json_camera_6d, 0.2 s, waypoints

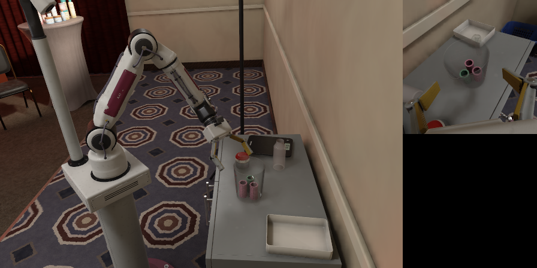R 141 111 1253, 52 83 -22, -78 35 -52, 144. Camera 853, -7 -87 -49
{"arm": {"position": [0.141, 0.111, 1.253], "rotation": [0.347, -0.440, -0.828, -0.780, 0.355, -0.515], "gripper": 0.144}}

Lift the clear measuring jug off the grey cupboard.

{"arm": {"position": [0.168, 0.150, 1.242], "rotation": [0.347, -0.441, -0.828, -0.778, 0.357, -0.516], "gripper": 0.144}}
